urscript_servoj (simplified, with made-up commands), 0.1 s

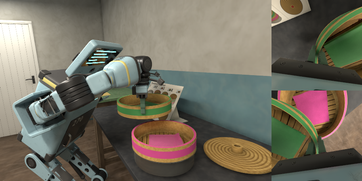R joints 144 28 -88 89 -70 102 53, 523 -129 1038, -1 0 -100, 18 -98 0, 10. L joints 149 35 -91 102 -65 99 79, 471 146 1039, -1 0 -100, 18 -98 0, 10. Torso joints 324. Base. Camera 688 -827 1267, -26 95 -18, 96 26 -6
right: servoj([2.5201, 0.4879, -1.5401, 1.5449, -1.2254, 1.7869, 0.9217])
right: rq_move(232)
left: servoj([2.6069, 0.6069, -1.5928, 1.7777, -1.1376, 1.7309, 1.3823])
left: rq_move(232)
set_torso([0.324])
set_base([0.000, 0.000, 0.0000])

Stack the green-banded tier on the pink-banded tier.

right: servoj([2.4967, 0.5289, -1.5669, 1.4583, -1.2800, 1.7868, 0.7835])
right: rq_move(254)
left: servoj([2.5666, 0.4705, -1.6090, 1.6206, -1.1819, 1.7085, 1.3474])
left: rq_move(255)
set_base([0.000, 0.000, -0.0001])
